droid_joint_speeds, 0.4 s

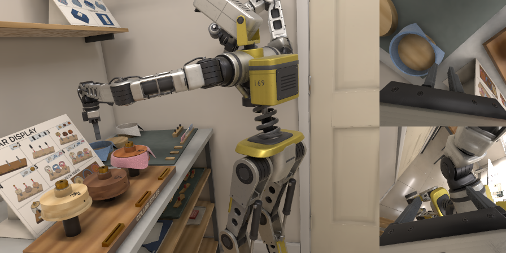R joints 162 20 -139 118 -4 108 144, 176 -161 393, -72 -24 -65, -69 19 70, 110. L joints 79 57 -74 58 82 -92 71, 512 478 137, -1 -1 -100, -94 33 0, 26. Torso joints 456. Base. Camera -725 938 467, 76 -60 -26, -64 -76 -11

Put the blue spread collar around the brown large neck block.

[0.00, 0.00, 0.00, 0.00, 0.00, 0.00, 0.00, 0.00, -0.07, -0.22, 0.00, -0.35, -0.05, 0.12, -0.12, 0.76, 0.000, 0.000, 0.000, 0.000]
